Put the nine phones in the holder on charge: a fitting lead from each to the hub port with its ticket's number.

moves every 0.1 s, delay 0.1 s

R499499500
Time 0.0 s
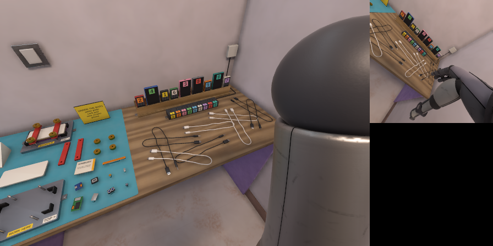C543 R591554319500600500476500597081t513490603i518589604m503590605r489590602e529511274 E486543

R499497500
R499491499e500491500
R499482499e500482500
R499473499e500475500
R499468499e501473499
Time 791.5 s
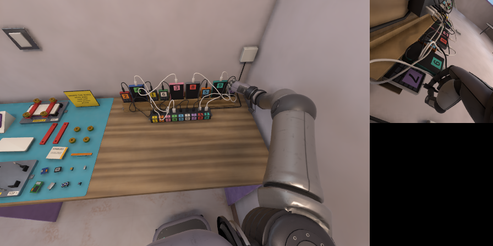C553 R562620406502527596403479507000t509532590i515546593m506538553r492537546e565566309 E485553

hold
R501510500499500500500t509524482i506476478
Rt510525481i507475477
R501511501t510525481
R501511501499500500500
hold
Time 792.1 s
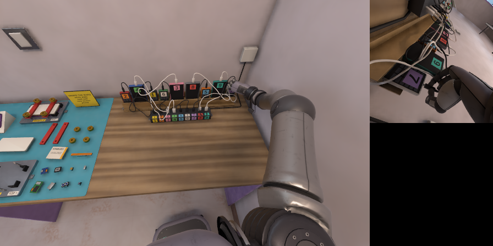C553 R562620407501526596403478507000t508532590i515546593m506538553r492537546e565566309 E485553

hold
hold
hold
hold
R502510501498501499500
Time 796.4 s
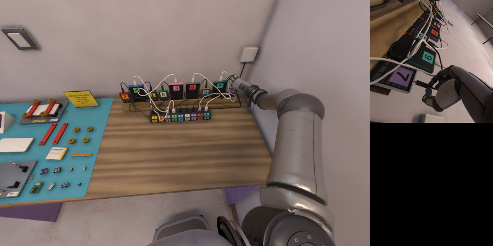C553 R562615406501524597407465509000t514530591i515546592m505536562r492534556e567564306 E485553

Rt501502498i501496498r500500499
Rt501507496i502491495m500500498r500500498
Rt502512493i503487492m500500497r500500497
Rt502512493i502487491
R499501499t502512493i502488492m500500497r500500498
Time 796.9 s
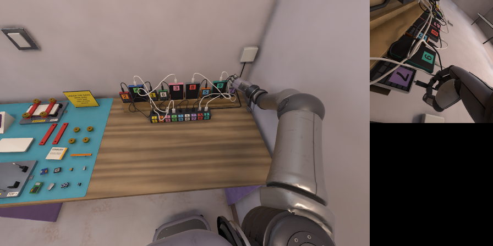C553 R562615406501524597407465509000t514532590i516544592m505536560r492534553e567564306 E485553

R499503499r500500498
R499505499m500500497r500500498
R500507499r500500498
R500509500
R500510500m500500497r500500498
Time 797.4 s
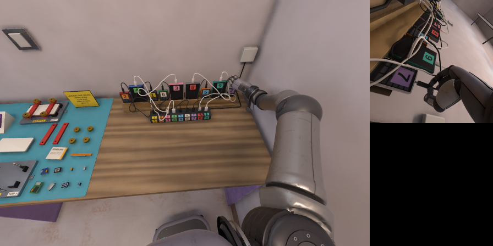C553 R562616406500523597407464509000t512533589i516544592m505536556r492534550e567566307 E485553

R500509500
R500508500499500500500
Rt505510495m500501499r500501499
hold
hold
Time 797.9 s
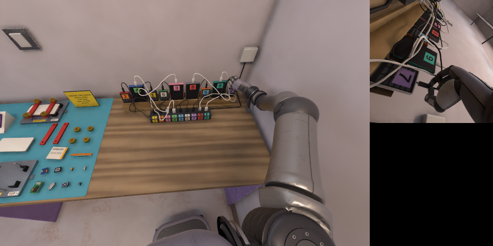C553 R562616407500523597407463509000t511534588i516544592m505537553r492535548e567567308 E485553

R501509500t505511494i503486490m500501499r500501499
R501511500t505512494i503485489
R501513501t505513494
R501514501r499501499
Ri503484489
hold
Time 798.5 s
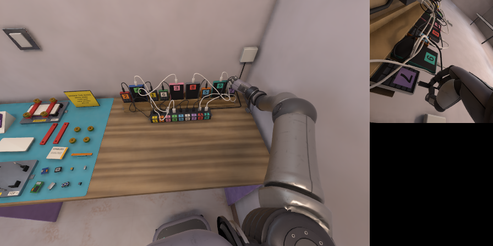C553 R562617407500523597407463509000t511536588i516545592m505538552r491536547e567569309 E485553

hold
R502514500t506512493i504481486
R503515501
R503517501
R502515500
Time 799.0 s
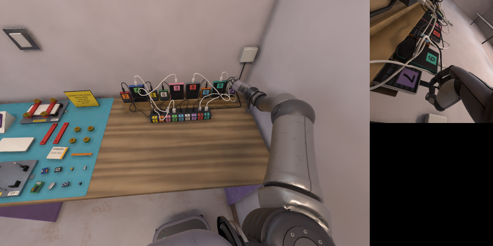C553 R563618407500523597407463509000t512538586i515546593m505538552r491536547e566570308 E485553

hold
hold
hold
R500510499t505508496i504482487
R500506499t505507497i504484488
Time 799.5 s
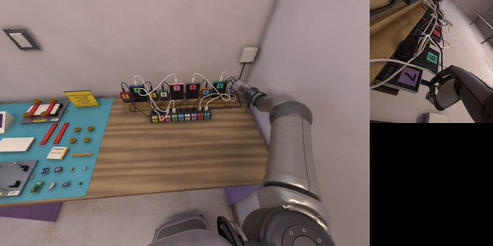C553 R563618408500522597408463509000t512538586i515546593m505538552r491536547e566571309 E485553

R499502499t504506498i503485489
R499498499t504505498i503486490
R498497498t503502500i502490493m500499502r501499502
R498497498t502495502i500500497m500499505r501498505
R498496496t502490503i499508499m500498507r500500506
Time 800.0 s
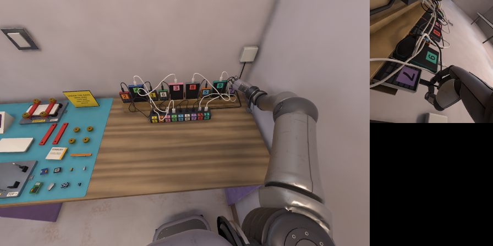C553 R562617406500524597407464509000t513535588i516545592m505537555r492535549e567567307 E485553

R498495493t502490502i499509499m500499507r500499507
R498493488t501491502i498508500m500500506r500499504
R499492483t500497501m500501503
R500489475500500498500i500501500
R501486467500500496500t500501500i500499500e521465481
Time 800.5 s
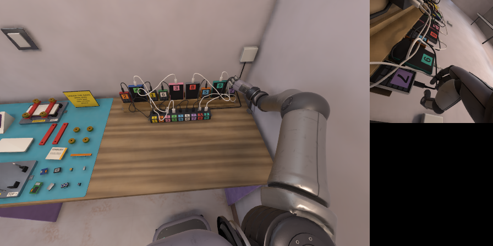C553 R562615401501524597407465510008t515525591i515555592m506537562r492534555e570559305 E485553

R499484459i500498500
R496486454499500498500t499495500i499504500
R488495458497499498500t499487501i499513500
R480507466493499496500t498482505i498520506
R471523471486498492500t499482510i499522513
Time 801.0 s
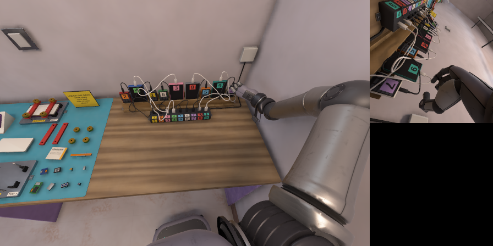C553 R559611384502527596405469510025t513514593i513566594m506537562r492534555e577545296 E485553

R468534470481498488500t499481511i499523510
R477534456481499486500t501482507
R491526441485501485500t500488503
R504516433490502487500t500494500
R510511435494502489500e503479483
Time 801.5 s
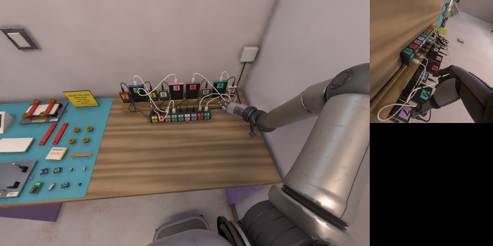C553 R552624363509548587402491515060t513490603i512589604m505537562r492534555e573535293 E485553

R511510448497502492500e506489487
R509511463499502494500
R506508479
hold
R500501497
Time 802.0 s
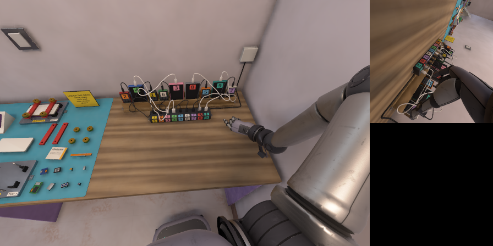C553 R556628348516549585402500518061t513490603i512589604m506537562r492534555e574532290 E485553

hold
hold
hold
hold
hold
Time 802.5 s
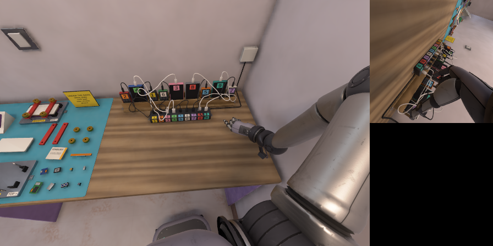C553 R556628348516550585402500518061t513490603i512589604m506537562r492534555e575532290 E485553

hold
hold
hold
hold
hold
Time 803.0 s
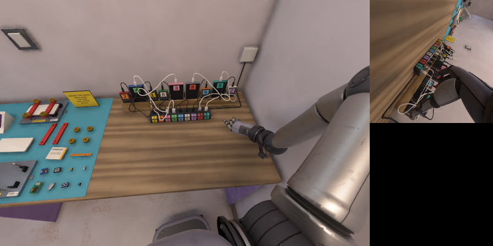C553 R556629348516550585402500518061t513490603i512589604m505537562r492534555e575532290 E485553

done
